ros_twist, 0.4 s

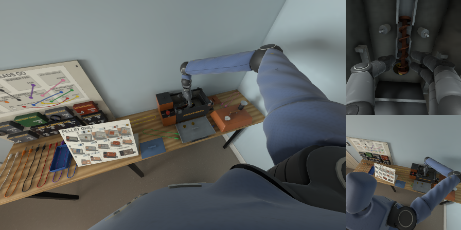R 819 -341 67, 2 -15 -99, 100 8 1, 34, tips 0 -29 177, 15 27 178, -15 27 178. Base. Head -14 52. Camera 132 -26 851, 60 -15 -79, -25 -97 0

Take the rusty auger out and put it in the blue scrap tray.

twist: {linear: {x: 0.000, y: -0.001, z: -0.013}, angular: {x: 0.00, y: 0.00, z: 0.00}}
gripper: {position: 0.034}
thumb: {thumb_x: 0.000, thumb_y: 0.000, thumb_z: 0.000}
index: {index_x: 0.000, index_y: 0.000, index_z: 0.000}
middle: {middle_x: 0.000, middle_y: 0.000, middle_z: 0.000}
cmd_vel: {linear: {x: 0.000, y: 0.000}, angular: {z: 0.000}}
head: {pan: 0.00, tilt: 0.00}
